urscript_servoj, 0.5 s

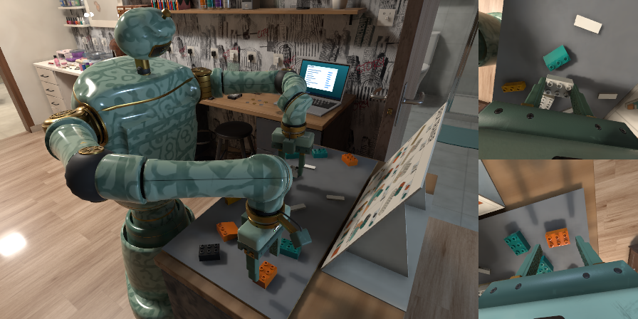R joints 112 23 -101 63 -113 106 8, 645 -180 60, -1 0 -100, -4 -100 0, 66. L joints 104 35 -85 99 130 -117 24, 535 151 66, 0 0 -100, 98 19 0, 47. Torso joints 208. Base. Camera 856 -522 544, -52 68 -51, 81 59 -5
servoj([1.9592, 0.4068, -1.7551, 1.1048, -1.9762, 1.8431, 0.1334]) # right
rq_move(102) # right
servoj([1.8216, 0.6050, -1.4765, 1.7194, 2.2734, -2.0484, 0.4238]) # left
rq_move(147) # left
set_torso([0.208])
set_base([0.000, 0.000, 0.0000])

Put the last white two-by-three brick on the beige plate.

servoj([1.7586, 0.5511, -1.4613, 1.7448, 2.2160, -2.0397, 0.3060]) # left
rq_move(170) # left
set_base([0.000, 0.000, 0.0002])
